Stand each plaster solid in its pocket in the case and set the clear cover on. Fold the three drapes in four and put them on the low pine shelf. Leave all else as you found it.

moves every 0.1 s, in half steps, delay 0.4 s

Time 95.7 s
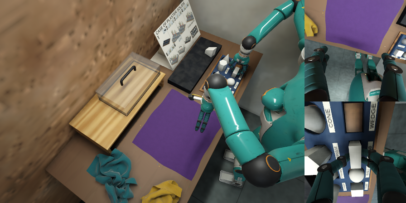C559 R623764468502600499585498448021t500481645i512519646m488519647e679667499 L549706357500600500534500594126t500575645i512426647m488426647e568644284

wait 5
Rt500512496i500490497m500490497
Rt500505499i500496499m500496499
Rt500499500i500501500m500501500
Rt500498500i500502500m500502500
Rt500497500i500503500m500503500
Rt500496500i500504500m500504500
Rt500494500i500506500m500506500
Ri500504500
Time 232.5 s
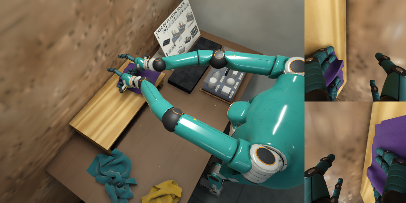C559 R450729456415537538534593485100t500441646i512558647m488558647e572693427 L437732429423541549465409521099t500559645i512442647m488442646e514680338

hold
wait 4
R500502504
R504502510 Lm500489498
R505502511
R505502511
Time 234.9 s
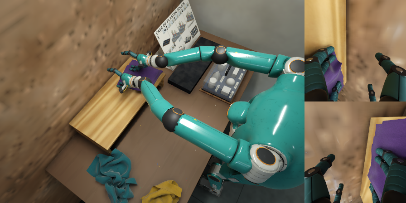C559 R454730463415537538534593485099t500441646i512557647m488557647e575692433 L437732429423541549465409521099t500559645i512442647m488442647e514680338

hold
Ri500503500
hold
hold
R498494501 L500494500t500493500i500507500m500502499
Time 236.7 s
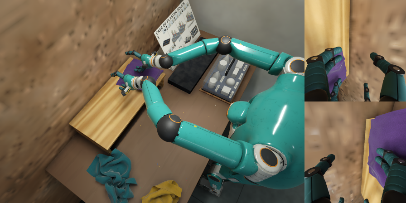C559 R462724456421543543538590480101t500441646i512559646m488558647e580685443 L446720412429554545454416529067t500545645i512461647m488461647e509660320

R507504493 L538502455489500483500
R502506496 L540506455489500483500
L542508457489500483500
R500506500 L542508457489500483500e508480471
R500506500 L542508457489500483500e508480471
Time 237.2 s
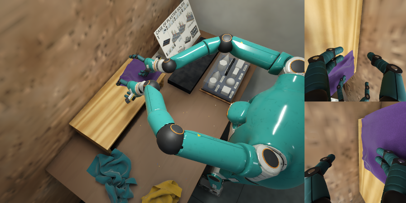C559 R468725449425547547540588475101t500441646i512559646m488558647e581683444 L455718397436566540444425535058t500539645i512463647m488463647e510651307

R500506500e497496499 L542508457489500483500e507484470
R500508500 L542510457489500483500
L542504457489500483500
R502506499 L543510456489502483500
R500508500 L540508458489502483500
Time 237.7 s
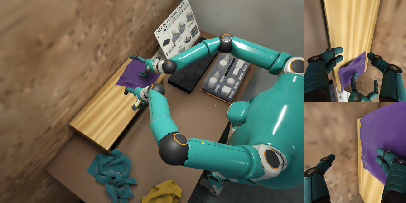C559 R468726449425547547540588475101t500441646i512559646m488558647e581684444 L466720385447578533434438541059t500539645i512462647m488462647e511645297

R500506500 L532506465491500486500
L523506476494500490500
L511504488
L502500496
hold
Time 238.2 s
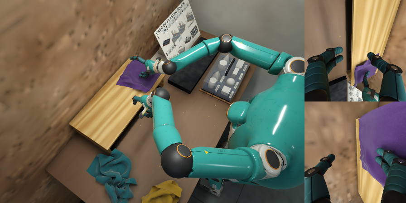C559 R468727449425547547540588475101t500441646i512559646m488558647e581684444 L478722373460588525425453547059t500539645i512462647m488462647e513643288

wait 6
R502502499
R502506499
R500508500
R500508500
R500506500
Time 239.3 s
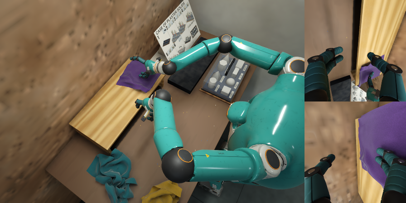C559 R468727449425547547540588475101t500441646i512559646m488558647e581684444 L481723369464591523423458549059t500539645i512462647m488462647e513643286

R500508500
R500508500
R500508500
R499506498
R499508498
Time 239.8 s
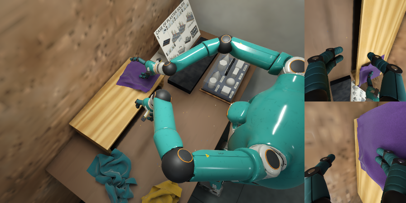C559 R468729449425547547540588475101t500441646i512559646m488558647e581685444 L481723369464591523423458549059t500539645i512462647m488462647e513643286

R500500500
hold
hold
hold
hold
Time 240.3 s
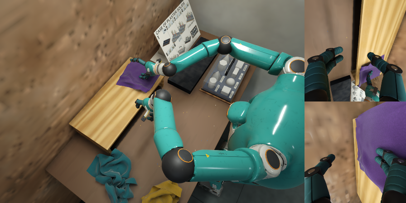C559 R468731449425547547540588475099t500441646i512557647m488557647e581686444 L482723369464591523424458549059t500539645i512462647m488462647e513643286

hold
R499500498
R496500493
R494500490
R493502488
R493502488
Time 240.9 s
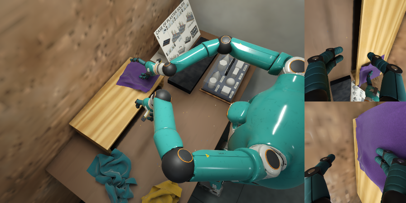C559 R468730449425547547540588475099t500441646i512557646m488557647e581686444 L481723369464591523423458549059t500539645i512462647m488462647e513643286

R493502488
R493502488m500501500
R493502488i500502500
R494502490
Rm500502500
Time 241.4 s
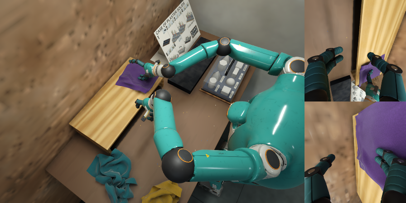C559 R466730446425547547540588475099t500441646i512557647m488557647e579686442 L481723369464591523423458549059t500539645i512462647m488462647e513643286

hold
Ri500503500
hold
R499496498t500506500i500495500m500496500 L503498498499500498500t500496500i500505500m500505500
R499480498t500512500i500489500m500489500 L519498488497500495500t500495500i500504500m500504500
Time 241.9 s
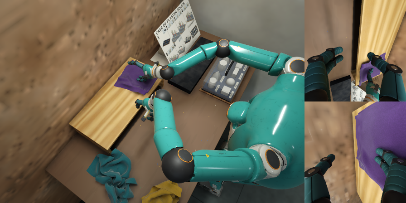C559 R465730444425547547540588475099t500441646i512557647m488557647e578686439 L482723369464591523423458549059t500539645i512462647m488462647e513643286

R504460500499500498500t500512500m500489500 L532496480495500492500t500499500i500501500m500501500
R523448499497500495500t500508500i500489500m500489500 L545496474494500490500t500495499i500504499m500504499
R544454496494500490500t500504500i500489500m500489500 L548498475493498488500t500488497i500510498m500510498
R564472493489500483500t500504500i500489500m500488500 L539500480493498488500t500498500i500501500m500501500
R577488491486500478500t500506500i500490500m500490500 L529502486495500492500t500503501
R583494490488500477500t500508500i500495500m500495500 L526504488496502493500m500496501
R583494490488500477500t500510500i500496500m500497500e538466538 L524504489496500493500
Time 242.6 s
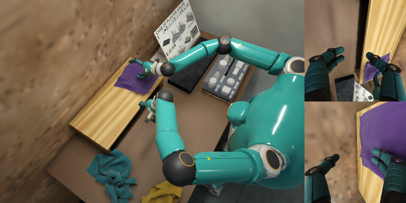C559 R467723443426549546542587474076t500453646i512546647m488546647e579682442 L488722365469593520421464550052t500535645i512466646m488465646e514642283

R583494490485502476500t500504499i500496499m500495499 L526504488495500492500
R583494490485502476500t500501500i500499500m500499500 L526506488495500492500e503494501
R583494490487500475500t500502500 L524506489496500493500e504492500
R585494491487500475500 L524506489496500493500
R585496491485500476500 L526504488496500493500
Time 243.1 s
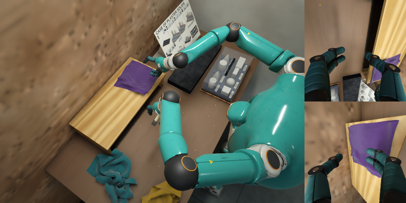C559 R488719440437567539557575465056t500462646i512534647m488534647e589672454 L497723361477596515418473551049t500534645i512467646m488467646e515642281

R585502491485500476500 L526508488495500492500
R581502494485502476500 L523508492495500492500
R582506495487502475500 L523508492495500492500
R583510497488500477500 L522508491495500492500
R583510497486500478500 L522508491495500492500
